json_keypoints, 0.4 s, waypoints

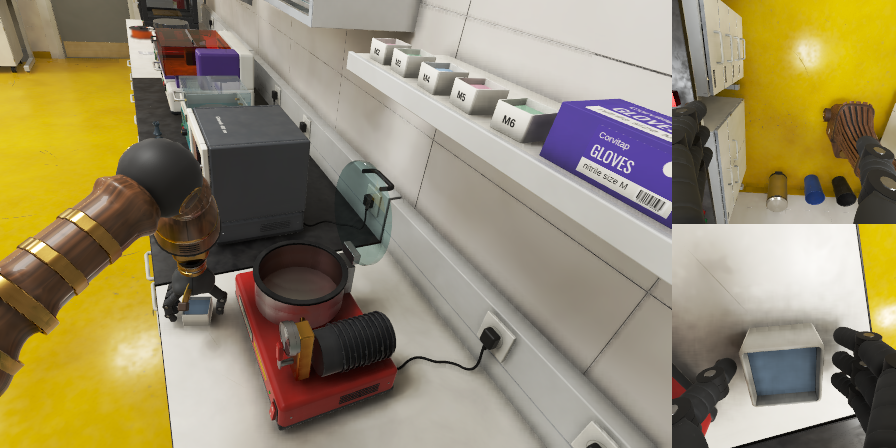R 520 -545 31, 9 0 -100, 30 95 3, 86, tips 0 -52 145, 23 51 147, 0 51 147, -23 51 147. L 508 688 479, 0 0 -100, 0 -100 0, 126, tips 0 76 145, 23 -74 147, 0 -74 147, -23 -74 147. Camera -199 -504 790, 72 -39 -57, -40 -91 11
{"right": {"points": [508.6, -544.9, 150.6, 504.0, -595.1, 29.5, 535.8, -494.4, 32.7], "thumb": [0.0, -52.5, 145.1], "index": [23.0, 50.9, 146.6], "middle": [0.0, 50.9, 146.6], "ring": [-23.0, 50.9, 146.6]}, "left": {"points": [508.2, 687.5, 599.3, 508.3, 614.5, 479.3, 508.4, 760.6, 479.3], "thumb": [0.0, 75.8, 144.9], "index": [23.0, -74.1, 146.5], "middle": [0.0, -74.1, 146.5], "ring": [-23.0, -74.1, 146.5]}}

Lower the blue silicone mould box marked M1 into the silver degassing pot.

{"right": {"points": [508.7, -544.8, 150.4, 507.8, -583.7, 29.7, 532.5, -505.6, 32.2], "thumb": [0.0, -39.5, 145.1], "index": [23.0, 38.7, 146.6], "middle": [0.0, 38.7, 146.6], "ring": [-23.0, 38.7, 146.6]}, "left": {"points": [508.4, 687.7, 599.3, 508.5, 614.7, 479.3, 508.4, 760.8, 479.3]}}
